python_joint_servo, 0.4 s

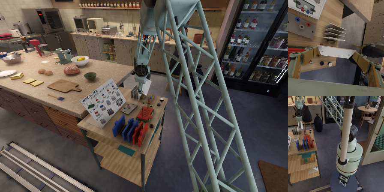R joints 0 40 104 98 -14 24, 973 -85 1082, 53 -24 -81, 64 -52 57, 150. Torso joints 222. Base. Head -16 37. Camera 63 186 1666, 77 -23 -60, -28 -96 0
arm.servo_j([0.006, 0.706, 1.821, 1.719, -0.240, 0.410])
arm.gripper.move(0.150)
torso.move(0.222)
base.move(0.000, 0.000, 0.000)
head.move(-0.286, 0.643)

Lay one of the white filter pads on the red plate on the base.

arm.servo_j([-0.120, 0.713, 1.752, 2.013, -0.631, 0.095])
arm.gripper.move(0.148)
head.move(-0.284, 0.643)
